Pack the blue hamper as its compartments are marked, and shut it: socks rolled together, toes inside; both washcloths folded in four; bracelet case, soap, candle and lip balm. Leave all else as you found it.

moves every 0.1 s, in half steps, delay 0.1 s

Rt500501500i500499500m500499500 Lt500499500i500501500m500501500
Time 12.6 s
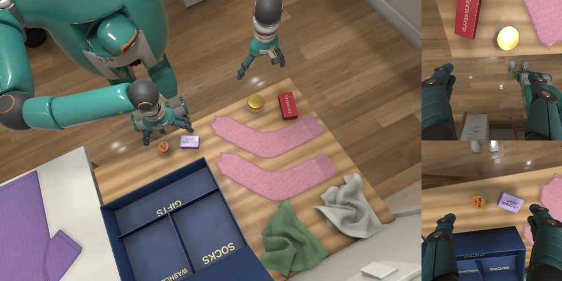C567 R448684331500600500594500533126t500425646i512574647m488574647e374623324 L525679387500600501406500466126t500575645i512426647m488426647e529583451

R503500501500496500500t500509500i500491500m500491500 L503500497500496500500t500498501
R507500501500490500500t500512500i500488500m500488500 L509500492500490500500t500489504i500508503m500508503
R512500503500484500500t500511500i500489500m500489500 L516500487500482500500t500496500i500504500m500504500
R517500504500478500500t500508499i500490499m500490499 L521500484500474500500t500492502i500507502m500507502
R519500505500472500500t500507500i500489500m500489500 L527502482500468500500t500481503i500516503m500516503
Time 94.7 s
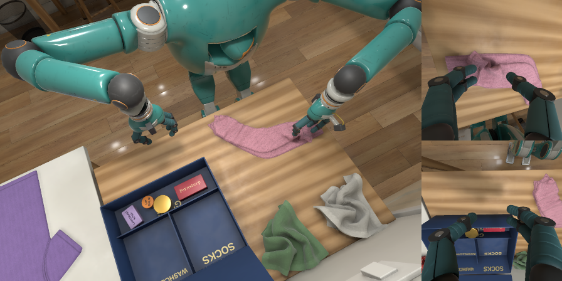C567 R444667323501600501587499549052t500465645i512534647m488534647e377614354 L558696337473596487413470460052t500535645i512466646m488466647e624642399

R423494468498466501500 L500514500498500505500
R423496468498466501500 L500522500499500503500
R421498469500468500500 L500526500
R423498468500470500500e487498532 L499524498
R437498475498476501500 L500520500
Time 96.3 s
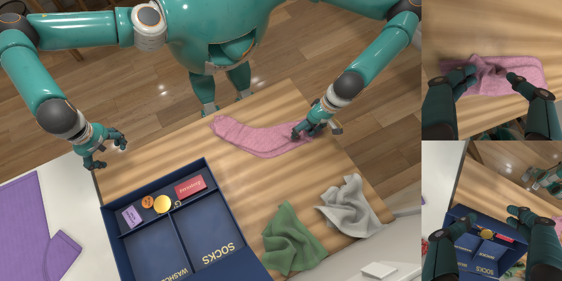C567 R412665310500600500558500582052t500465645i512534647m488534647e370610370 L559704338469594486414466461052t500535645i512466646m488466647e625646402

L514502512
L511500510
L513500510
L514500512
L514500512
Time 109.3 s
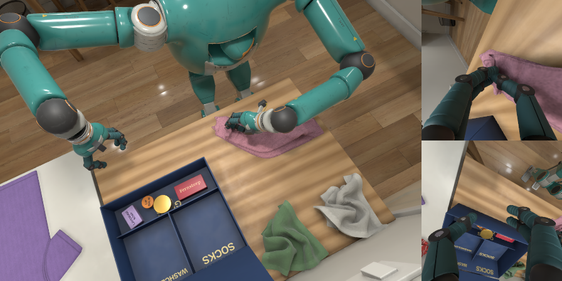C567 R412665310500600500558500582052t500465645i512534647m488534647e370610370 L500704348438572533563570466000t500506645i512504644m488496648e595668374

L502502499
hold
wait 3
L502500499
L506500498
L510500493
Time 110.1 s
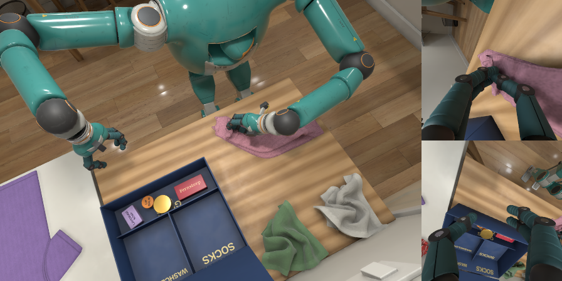C567 R412665310500600500558500582052t500465645i512534647m488534647e370610370 L501705347437570533562571467000t500506645i512504644m488496648e595668375

L512500493
L512500493
L513502494
L511502495
L508500494
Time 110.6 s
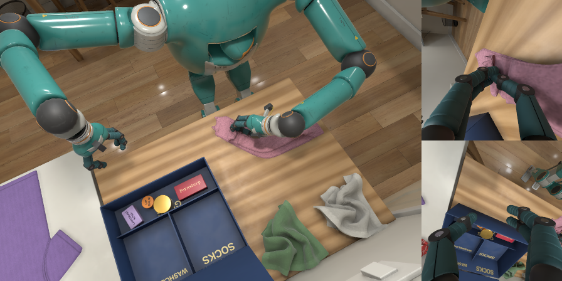C567 R412665310500600500558500582052t500465645i512534647m488534647e370610370 L504705346437570533562571467000t500506645i512504644m488496648e596668375

hold
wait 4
Lt500487493i500504497m500513493
L500498500499500498500t500497497i500495500m500503496
L500496500t500508500i500484502m500491499
L500496500499500498500t500512501i500482502m500487499
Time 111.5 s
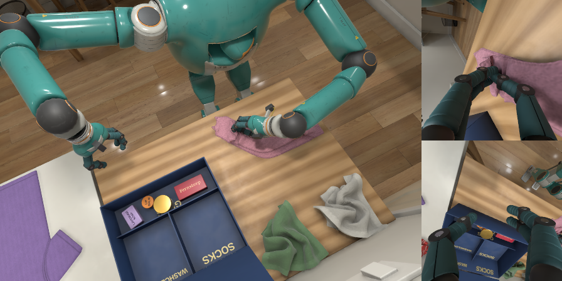C567 R412665310500600500558500582052t500465645i512534647m488534647e370610370 L505705345438571533562571467000t500506645i512502644m488496647e597668375

L500498500499500498500t500514502i500483503m500487500
L500498500498500496500t500508501m500492500
L500496500t500503500m500497500
L500496500
L500496500499500498500t500499500
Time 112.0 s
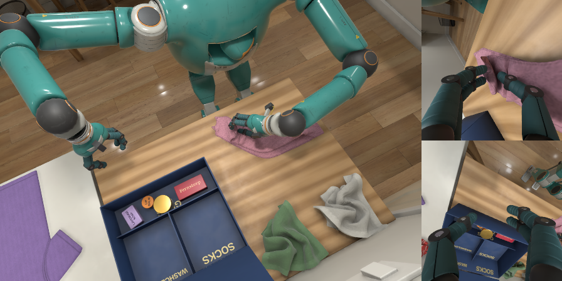C567 R412665310500600500558500582052t500465645i512534647m488534647e370610370 L505704345439572532564569466018t500519646i512484647m488483646e597666375

L500496500
L500498500499500498500
L500498500499500498500
hold
hold
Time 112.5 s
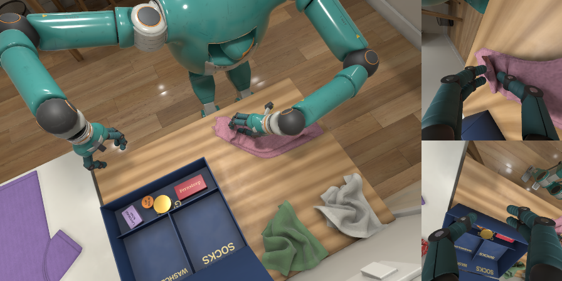C567 R412665310500600500558500582052t500465645i512534647m488534647e370610370 L505703345440574532565568466018t500518646i512483647m488483646e597665374

hold
L509496496t500504500i500496500m500496500
L520492491499500498500
L519484489494500492500t500504500
L514474492491500484500
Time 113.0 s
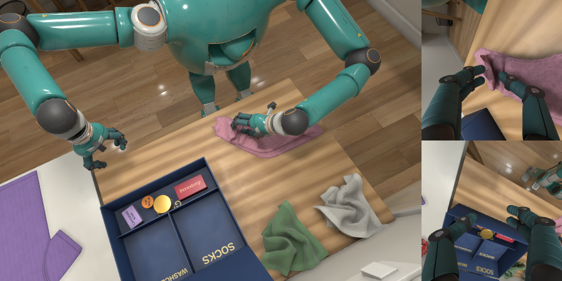C567 R412665310500600500558500582052t500465645i512534647m488534647e370610370 L507702344441575531566566465024t500521646i512480647m488480646e598664374

L506464498488500477500
L496462502486500473500
L491472504485500471500
L487482506485500471500
L481490511485500470500
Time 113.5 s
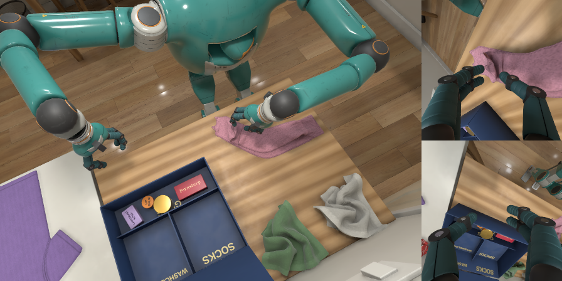C567 R412665310500600500558500582052t500465645i512534647m488534647e370610370 L508694343461590521579544458026t500522646i512479647m488479646e596652369

L471496515483500470500
L461500521485500471500
L454502524486500473500
L450504526486500473500
L451504528488500477500
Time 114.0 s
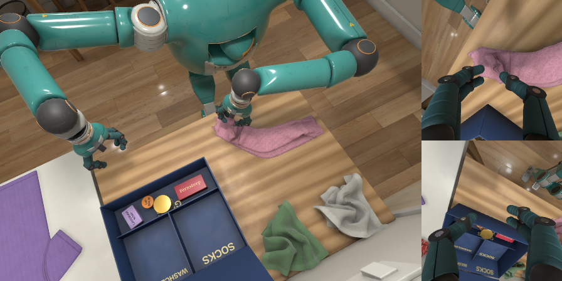C567 R412665310500600500558500582052t500465645i512534647m488534647e370610370 L499694348487599507587515454026t500522646i512479647m488479646e582641360

L459502522490500482500
L471502515493500488500
L486502508
L495502504499500498500
hold
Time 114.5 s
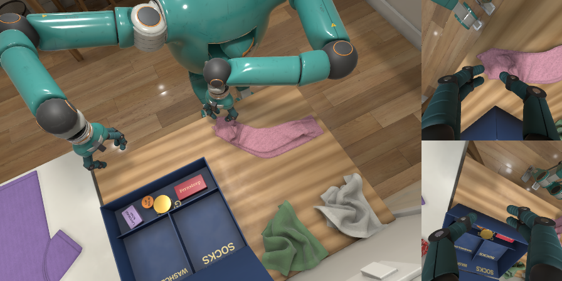C567 R412665310500600500558500582052t500465645i512534647m488534647e370610370 L491694352499600500589500453026t500522646i512479647m488479646e566636356

hold
hold
L499508498t500497499i500502499m500501499
L498518496t500492498i500506499m500505499
L497528497t500497499i500502499m500502499
L497536497t500493498i500506499m500506499
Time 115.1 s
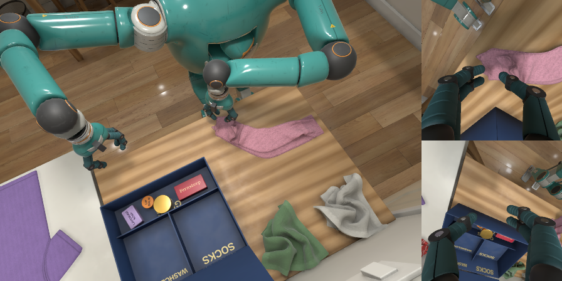C567 R412665310500600500558500582052t500465645i512534647m488534647e370610370 L491696352500600500588500453022t500520645i512481646m488480646e566637356

L497540499t500503501i500498501m500499501
L500538500m500499501
L500532500
L500522500
L500510500
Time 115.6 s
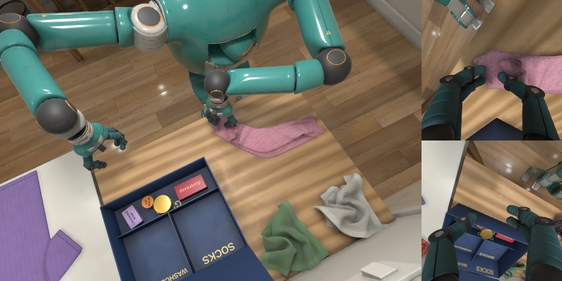C567 R412665310500600500558500582052t500465645i512534647m488534647e370610370 L490706352500600500588500453021t500519645i512482647m488482646e565643356

hold
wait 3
L500502500
hold
L500502500
L500502500
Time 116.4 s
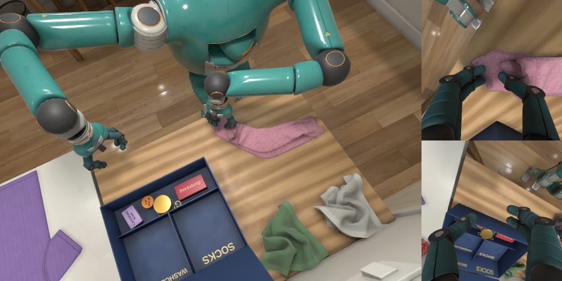C567 R412665310500600500558500582052t500465645i512534647m488534647e370610370 L490708352500600500588500453021t500520645i512481647m488482646e565644356

hold
L500502500
L500504500
hold
hold
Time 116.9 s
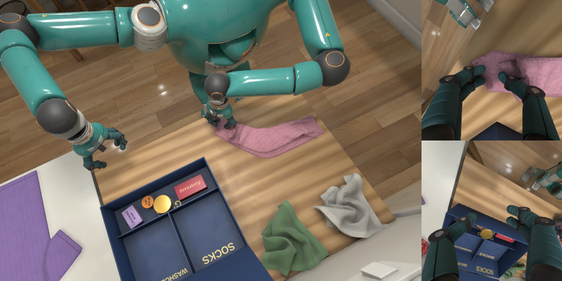C567 R412665310500600500558500582052t500465645i512534647m488534647e370610370 L490708352500600500588500453021t500520645i512481647m488482646e565644356

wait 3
Lt500496500i500505500m500504500
L502504499
L504502498t500496500i500505500m500504500
L506502498t500496500i500505500m500504500
Lt500496500i500505500m500504500
L504502498t500496500i500505500m500504500
L504502498t500496500i500505500m500505500
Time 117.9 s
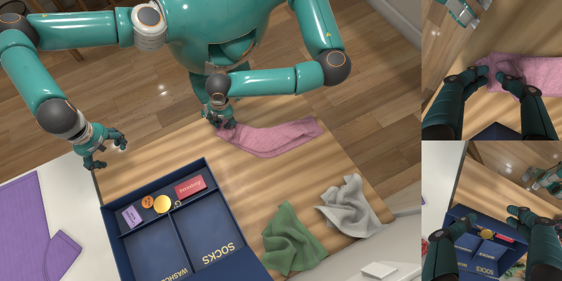C567 R412665310500600500558500582052t500465645i512534647m488534647e370610370 L491708351500600500588500453011t500515645i512488647m488487646e566644356

L504502498t500495500i500505500m500505500
L506502498i500505500m500505500
Lt500495500i500505500m500505500
L504502498t500495500i500505500m500505500
Lt500495500i500506500m500505500
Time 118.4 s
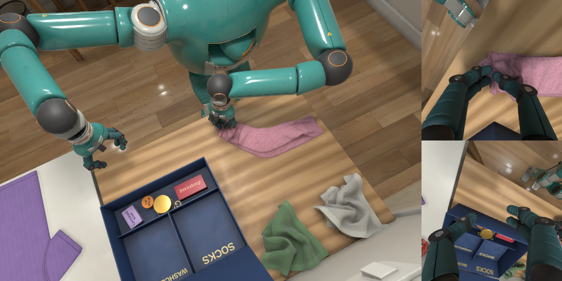C567 R412665310500600500558500582052t500465645i512534647m488534647e370610370 L492708351500600500588500453000t500509645i512494647m488493647e566644356

Lt500495500m500505500
Lt500497499i500503499m500503499
Lt500490495i500508496m500508496
Lt500484492i500512494m500513494
Lt500482491i500514493m500515493
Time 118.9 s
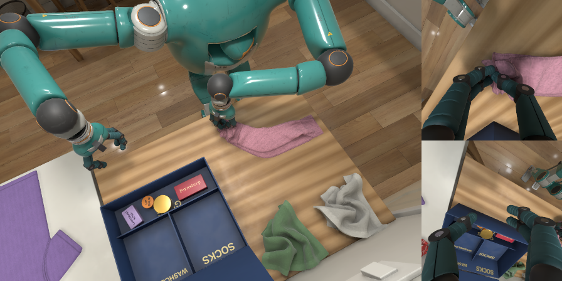C567 R412665310500600500558500582052t500465645i512534647m488534647e370610370 L492708351500600500588500453000t500506646i512499646m488495647e567644356

hold
hold
hold
hold
L502496499502500506500
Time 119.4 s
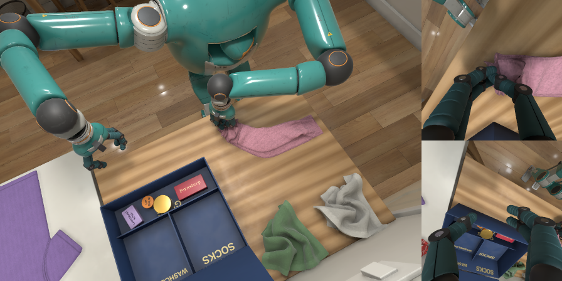C567 R412665310500600500558500582052t500465645i512534647m488534647e370610370 L492708351500600500588500453000t500502644i512500646m488500646e567644356

L504490498507500510500
L506484498509500516500
L507480495511502519500
L508480494511502521500
L512480493512500523500
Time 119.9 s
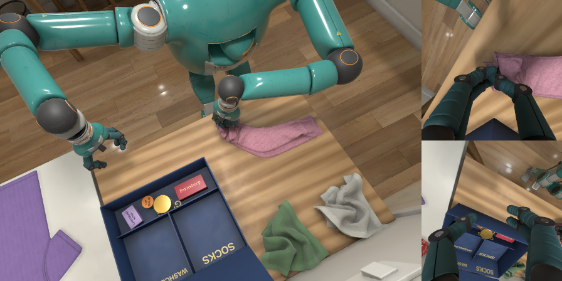C567 R412665310500600500558500582052t500465645i512534647m488534647e370610370 L493704350487599507587515453000t500501644i512501646m488500646e574646358

L517482493512500523500
L516486491511500521500
L514490492510500518500
L510492493507500512500t500504502i500496501m500496501
L506496498i500495501
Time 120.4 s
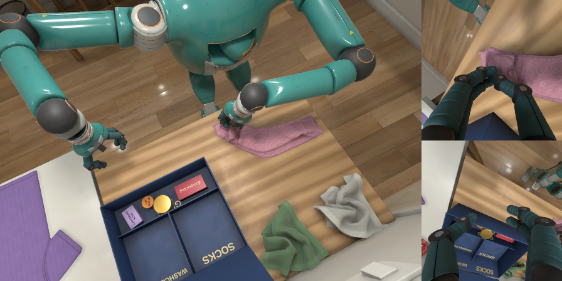C567 R412665310500600500558500582052t500465645i512534647m488534647e370610370 L497700348468593517582536456000t500501644i512501646m488500646e585650363

hold
Lt500503501
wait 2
Lm500498500
hold
Lt500504500i500497500
hold
Lt500503500
Lt500502500i500498501m500499500
Lt500505501i500494502m500495501
L498500501498500496500t500517503i500483503m500484503
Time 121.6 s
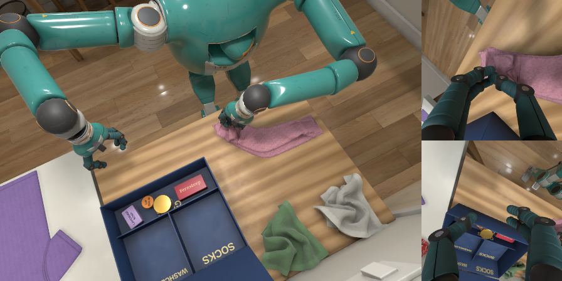C567 R412665310500600500558500582052t500465645i512534647m488534647e370610370 L497700348467593518582538456000t500503643i512498645m488498645e586651364

L496500502497500493500t500527502i500474502m500475502
L496500502494500492500t500527502i500474501m500474501
L496500502494500492500t500517500
L494500502496500491500i500492500m500491500
L494500502495500489500t500502500m500497500
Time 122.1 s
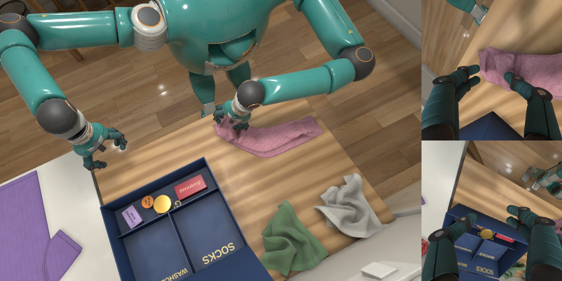C567 R412665310500600500558500582052t500465645i512534647m488534647e370610370 L496700348473595514584530455045t500532645i512470647m488470647e584649362

L496500502493500490500
L495500504493500490500t500499500m500500499
L495500504496500491500m500501499
L496500502496500491500i500500499
L496500502493500490500t500499500i500501499
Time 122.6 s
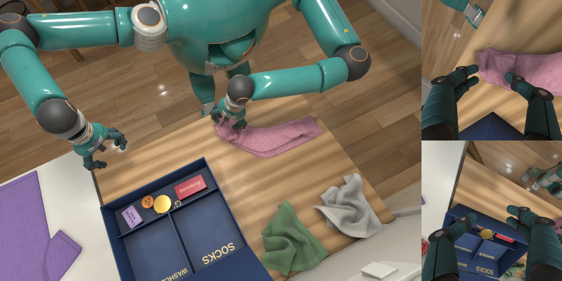C567 R412665310500600500558500582052t500465645i512534647m488534647e370610370 L495700349483598510586520454046t500532645i512469647m488469647e579645360

L494500502493500490500
L494500502495500489500
L496500502495500489500
L496500502494500492500
L494500502494500492500
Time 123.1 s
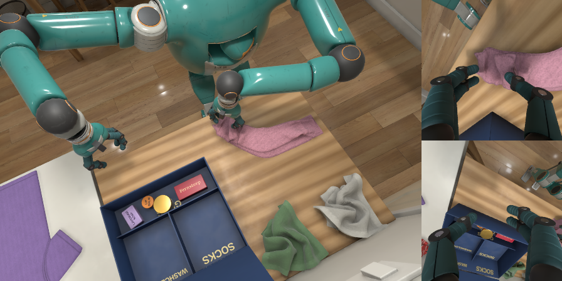C567 R412665310500600500558500582052t500465645i512534647m488534647e370610370 L494700349493600504588508453045t500531645i512470646m488470646e573642358

L495500504495500489500
L496500502495500489500
L494500502494500492500
L495500504496500491500
L499500503497500493500
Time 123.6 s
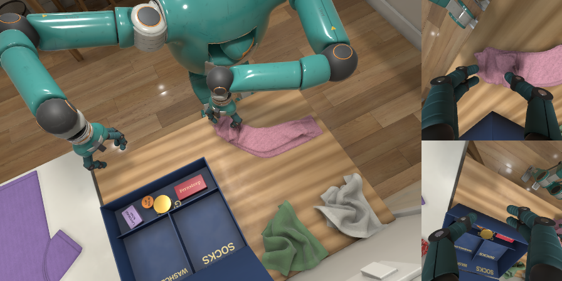C567 R412665310500600500558500582052t500465645i512534647m488534647e370610370 L493700350502600499588498453045t500531645i512470646m488470646e567639356

L498500501498500496500
hold
hold
L500502500
L502512499
L504524500
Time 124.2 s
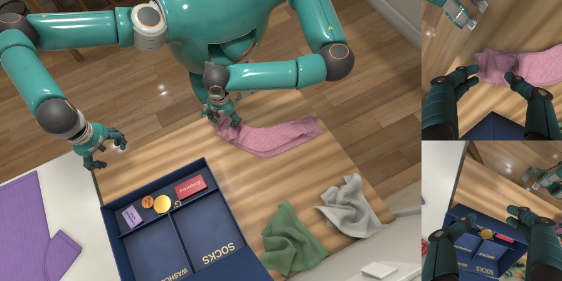C567 R412665310500600500558500582052t500465645i512534647m488534647e370610370 L493700350504600498588495453045t500531645i512470646m488470646e565638356

L504528500
L504526498
L502516499
hold
L500500500
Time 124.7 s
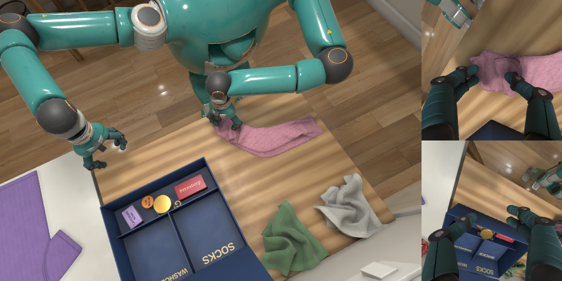C567 R412665310500600500558500582052t500465645i512534647m488534647e370610370 L494706350504600498588495453045t500531645i512470646m488470646e566642356

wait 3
L500502500
hold
L500502500
L500502500
L500504500
hold
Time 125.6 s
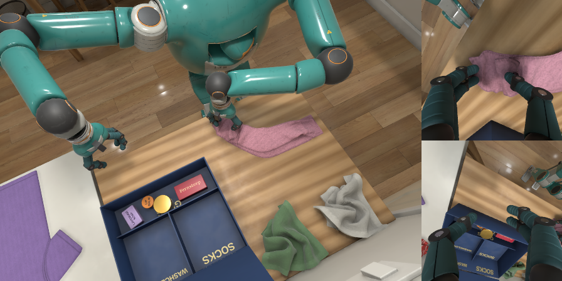C567 R412665310500600500558500582052t500465645i512534647m488534647e370610370 L494707350504600498588495453044t500531645i512470646m488470646e566642356

L500502500
L500502500
L500504500
hold
Lt500499501
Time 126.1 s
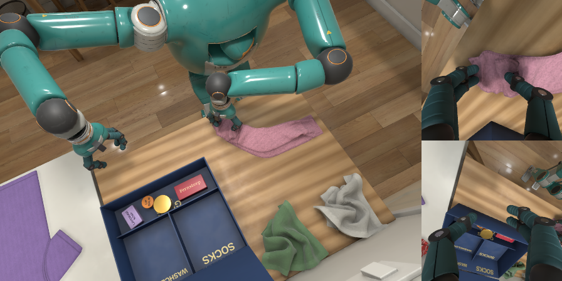C567 R412665310500600500558500582052t500465645i512534647m488534647e370610370 L494708350505600498588495453044t500531646i512470646m488470646e566642356

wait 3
Lt500495500i500504500m500504500
L502502499t500494499m500505500
L504502498i500505500
L506502498t500494499i500504500m500505500
Lt500495500i500504500m500505500
L504502498i500504500
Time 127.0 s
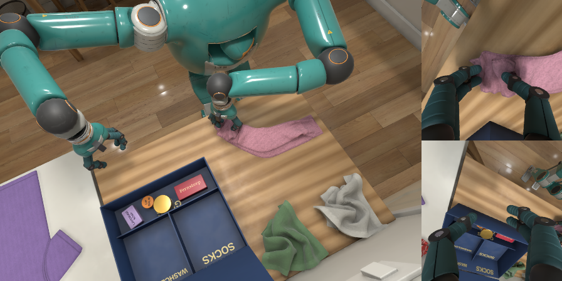C567 R412665310500600500558500582052t500465645i512534647m488534647e370610370 L495708350505600498588495453033t500525645i512475646m488475646e566642356

L504502498t500496500i500504500m500505500
L504502498t500495500i500504500m500504500
L504502498i500504500m500505500
L504502498t500496500i500504500m500505500
L504502498t500495500i500504500m500505500
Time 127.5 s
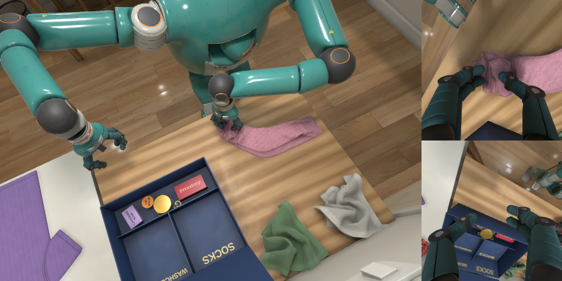C567 R412665310500600500558500582052t500465645i512534647m488534647e370610370 L496707349505600498588495453022t500520645i512480646m488482646e567642356

L506502498i500504500m500505500
L506502498t500495500i500504500m500505500
L504502498t500495500i500505500m500505500
L504502498t500495500i500505500m500505500
L504502498t500495500i500505500m500505500
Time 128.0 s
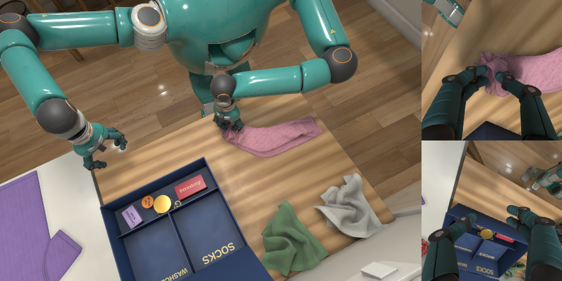C567 R412665310500600500558500582052t500465645i512534647m488534647e370610370 L498707348505600498588495453010t500514646i512486647m488488647e569642357

L504502498t500495500i500505500m500505500
Lt500495500i500505500m500506500
Lt500494500i500506500m500506500
Lt500499499i500506499m500507499
Lt500499499i500507499m500508499
Li500507499
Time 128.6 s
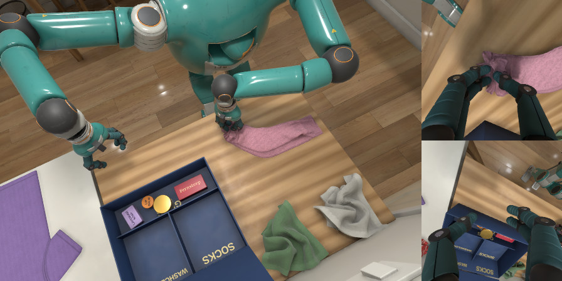C567 R412665310500600500558500582052t500465645i512534647m488534647e370610370 L498707348504600498588495453002t500511646i512491648m488494648e569642357

Li500507499
R500500500 Lt500497499i500503499m500505498
Lt500492497i500506497m500508496
Lt500487494i500510495m500512494
L502500499502500506500t500481491i500514493m500516492
L504494498505500511500
L506488498507500517500t500487494
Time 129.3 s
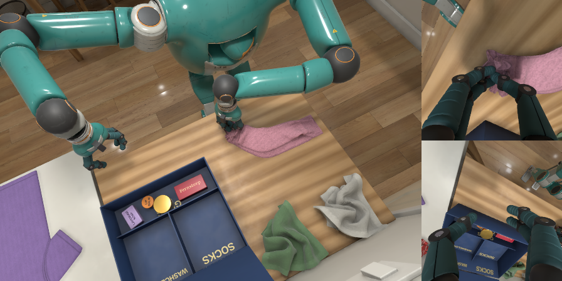C567 R412665310500600500558500582052t500465645i512534647m488534647e370610371 L498707348502600499588498453000t500504643i512500645m488503645e570642357

L507484497511500519500
L507484497512500523500
L507484495512500523500
L508484494512500523500
L510484493512500523500m500509495
